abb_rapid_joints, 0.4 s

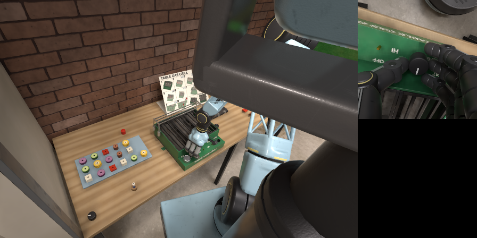R joints 33 40 29 133 -51 21 -85, 507 -51 97, -3 4 -100, -58 82 5, 31, tips 0 -26 176, 30 19 177, 0 28 179, -30 18 177. Torso joints 597. Base. Camera -72 294 947, 69 -26 -68, -27 -96 9
MoveAbsJ [33.4,39.9,29.2,132.8,-51.3,21.1,-85.4], vmax, fine, tool0;
g_MoveTo 30.5;
Set_thumb [0.0,-25.9,176.1];
Set_index [30.3,18.8,176.5];
Set_middle [0.0,27.9,178.6];
Set_ring [-30.3,18.1,176.6];
Set_torso [596.6];
Set_base [0.0,0.0,0.0];

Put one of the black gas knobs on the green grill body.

MoveAbsJ [33.0,40.4,28.7,132.4,-51.7,20.8,-85.1], vmax, fine, tool0;
g_MoveTo 16.1;
Set_thumb [0.0,-22.0,175.1];
Set_index [30.3,21.0,177.5];
Set_middle [0.0,18.0,175.7];
Set_ring [-30.3,20.2,177.6];
